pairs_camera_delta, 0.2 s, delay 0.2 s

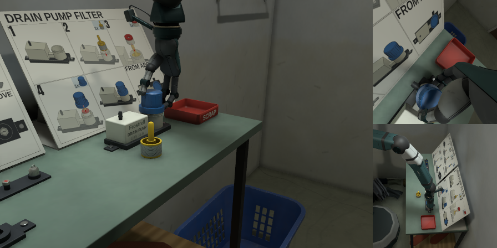R -78 -63 833, -38 91 -19, 47 36 81, 58, tips 16 11 125, 21 84 125, 3 84 125. Base. Camera 1122, 2 -94 -33

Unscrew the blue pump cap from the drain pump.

position x=+0 y=-1 z=+0 rotation rx=+0.6 ry=-1.1 rz=+0.1 grip=+2 thumb thumb_x=+0 thumb_y=-2 thumb_z=+0 index index_x=+0 index_y=+2 index_z=+0 middle middle_x=+0 middle_y=+2 middle_z=+0 | base forward=+0 left=+0 turn_left=+0.0
